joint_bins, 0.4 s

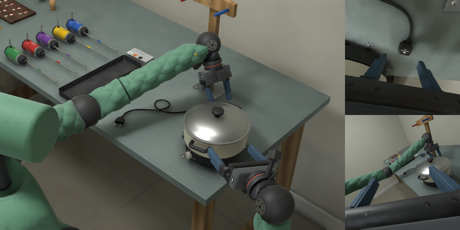R joints 26 28 5 136 -89 71 0, 595 -180 333, 36 93 -7, 91 -37 -21, 110. L joints 65 21 -38 58 -107 103 104, 1008 207 73, -8 -44 -89, 98 -18 0, 66. Torso joints 571. Camera -268 -816 1290, 56 55 -62, 72 -69 3

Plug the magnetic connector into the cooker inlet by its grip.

128 128 128 128 128 128 128 255 124 124 128 120 130 121 123 153 128
